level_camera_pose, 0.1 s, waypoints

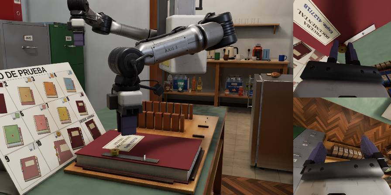R -306 9 1306, 0 100 0, 15 0 -99, 94. L -52 224 699, 0 100 0, 38 0 -92, 22. Base. Camera 340, 0 20 98, 100 0 0
R423502576500600500515500401094 L487556425500600500538500408022 B500500500

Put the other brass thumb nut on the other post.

L488556424500600500559500419000
